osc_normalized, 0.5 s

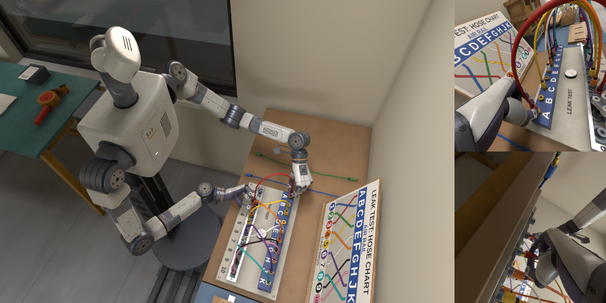R 467 19 48, 93 -35 -15, 36 93 7, 0, tips 15 36 105, 19 57 108, 7 45 62, -10 43 56, -22 42 51. L 593 105 80, -17 -26 -95, -62 78 -10, 2, tips 16 -33 124, 16 -56 125, 6 -45 63, -10 -43 56, -22 -42 51. Base. Camera 631 -507 1203, -27 52 -81, 93 35 -8

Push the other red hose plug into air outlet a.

[0.000, 0.000, 0.000, 0.000, 0.000, 0.000, 1.00, 0.000, 0.000, 0.000, 0.000, 0.000, 0.000, 0.000, 0.000, 0.000, 0.000, 0.000, 0.000, 0.000, 0.000, 0.000, 0.001, -0.009, -0.021, 0.051, -0.012, 0.015, 0.99, 0.020, -0.116, -0.078, 0.026, 0.104, -0.085, 0.000, 0.000, 0.000, 0.000, 0.000, 0.000, -0.002, 0.000, 0.007, 0.000, 0.000, 0.000]
